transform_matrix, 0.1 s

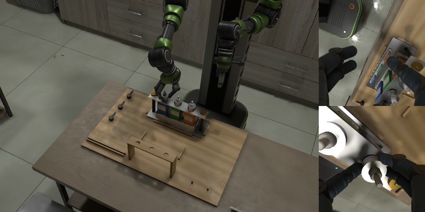R 604 -63 163, 13 -11 -99, 72 -67 17, 24, tips 0 -21 144, 12 17 146, -12 24 147. L 479 142 254, -13 -4 -99, 94 32 -14, 43, tips 0 31 146, 12 -30 147, -12 -30 147. Base. Camera 1619 421 1298, -61 -31 -73, -46 89 1
right matrix: 0.683 0.719 0.127 0.604 0.730 -0.674 -0.114 -0.063 0.003 0.170 -0.985 0.163; gripper: 0.024; thumb: 0.000 -0.021 0.144; index: 0.012 0.017 0.146; middle: -0.012 0.024 0.147
left matrix: -0.319 0.939 -0.130 0.479 0.948 0.316 -0.044 0.142 0.000 -0.138 -0.990 0.254; gripper: 0.043; thumb: 0.000 0.031 0.146; index: 0.012 -0.030 0.147; middle: -0.012 -0.030 0.147
base: 0.000 0.000 0.000

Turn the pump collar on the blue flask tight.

right matrix: 0.670 0.731 0.127 0.600 0.742 -0.659 -0.125 -0.067 -0.008 0.178 -0.984 0.162; gripper: 0.011; thumb: 0.000 -0.022 0.144; index: 0.012 0.018 0.146; middle: -0.012 0.025 0.147
left matrix: -0.319 0.939 -0.130 0.479 0.948 0.316 -0.043 0.141 0.001 -0.137 -0.991 0.254
